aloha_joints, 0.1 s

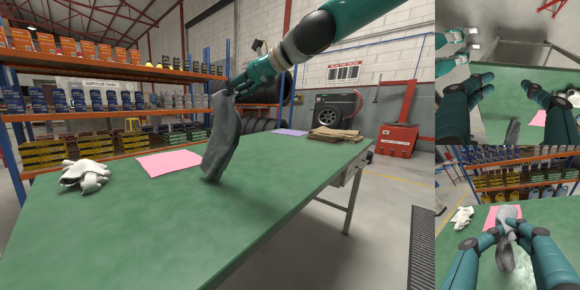R joints 10 123 -17 118 19 -18 -163, 528 -450 1107, 90 1 -43, -2 -100 -6, 0, tips 0 -10 145, 12 4 147, -12 5 146. L joints 107 60 -94 93 -64 67 49, 499 129 1001, 0 -25 -97, 100 0 0, 45, tips 0 32 145, 12 -30 146, -12 -31 146. Torso joints 477. Base. Head -43 14. Camera 176 -64 1081, 71 -66 -25, -68 -73 0
[1.875, 1.046, -1.637, 1.627, -1.119, 1.167, 0.859, 0.36, 0.000, 0.032, 0.145, 0.012, -0.030, 0.146, -0.012, -0.031, 0.146, 0.176, 2.147, -0.303, 2.065, 0.340, -0.308, -2.837, 0.00, 0.000, -0.010, 0.145, 0.012, 0.004, 0.147, -0.012, 0.005, 0.146, 0.477, 0.000, 0.000, 0.000, -0.749, 0.251]

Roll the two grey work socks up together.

[1.875, 1.045, -1.638, 1.628, -1.119, 1.167, 0.860, 0.36, 0.000, 0.032, 0.145, 0.012, -0.030, 0.146, -0.012, -0.031, 0.146, 0.254, 2.148, -0.415, 2.027, 0.310, -0.247, -2.776, 0.00, 0.000, 0.012, 0.133, 0.012, -0.013, 0.137, -0.012, -0.014, 0.137, 0.477, 0.000, 0.000, 0.000, -0.748, 0.251]
